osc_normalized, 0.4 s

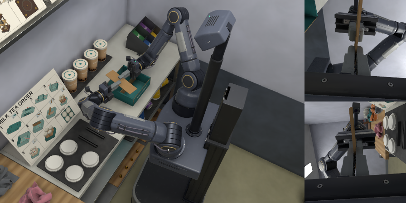R 437 -78 225, 37 93 0, 0 0 -100, 2. L 429 -37 225, -37 -93 0, 0 0 100, 2. Base. Camera -65 1069 1564, 16 -61 -77, -93 -36 9

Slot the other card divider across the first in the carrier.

[0.000, 0.000, 0.000, 0.000, 0.000, 0.000, 0.99, 0.000, 0.000, 0.000, 0.000, 0.000, 0.000, 0.60, 0.000, 0.000, 0.000]
